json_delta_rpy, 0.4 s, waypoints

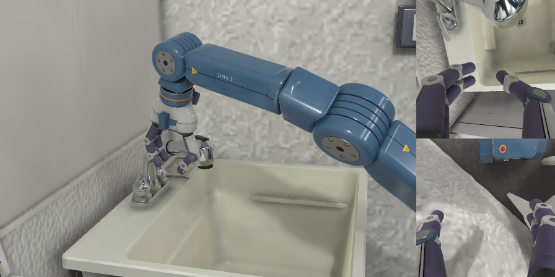R 432 -225 866, -3 0 -100, 0 100 0, 126, tips 0 -75 146, 12 74 147, -12 74 147. L 541 594 1050, 35 -4 -94, -81 -52 -28, 31, tips 0 25 145, 12 -23 147, -12 -23 147. Camera -365 984 1392, 85 -44 -29, -47 -88 -3

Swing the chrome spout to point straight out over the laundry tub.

{"right": {"position": {"x": 0.2, "y": -0.4, "z": -3.3}}, "left": {"position": {"x": 1.0, "y": 0.5, "z": -3.8}, "rotation": {"roll": 0.0, "pitch": 0.0, "yaw": -0.1}, "thumb": {"thumb_x": 0.0, "thumb_y": 0.5, "thumb_z": -0.4}, "index": {"index_x": 0.0, "index_y": -1.1, "index_z": -0.2}, "middle": {"middle_x": 0.0, "middle_y": -1.1, "middle_z": -0.2}}}
